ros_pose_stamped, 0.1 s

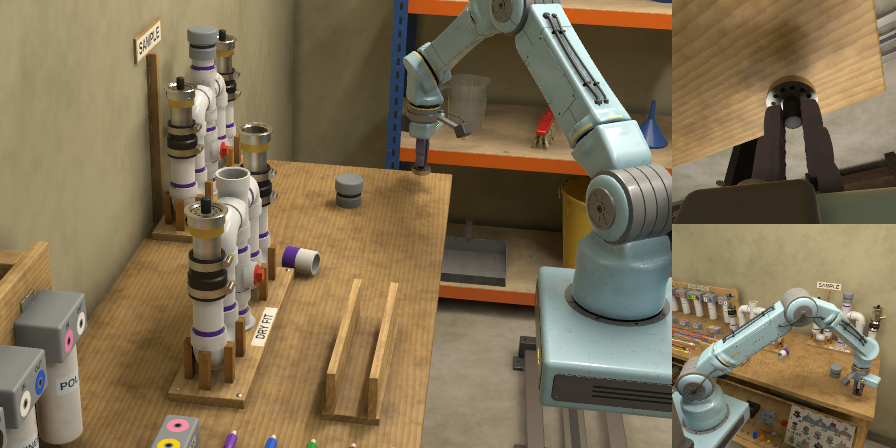R 415 -485 62, 0 0 -100, -26 -97 0, 12. Base. Camera 317 1651 903, 11 -90 -42, -99 -14 3
pose: {position: {x: 0.4151, y: -0.4854, z: 0.0615}, orientation: {x: 0.991, y: -0.130, z: 0.001, w: 0.001}}
gripper: {position: 0.0121}
base: {forward: 0.0000, left: 0.0000, turn_left: 0.000}

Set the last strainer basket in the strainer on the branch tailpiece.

pose: {position: {x: 0.4299, y: -0.4569, z: 0.0975}, orientation: {x: 0.992, y: -0.130, z: 0.001, w: -0.001}}
gripper: {position: 0.0002}
base: {forward: 0.0000, left: 0.0001, turn_left: 0.000}
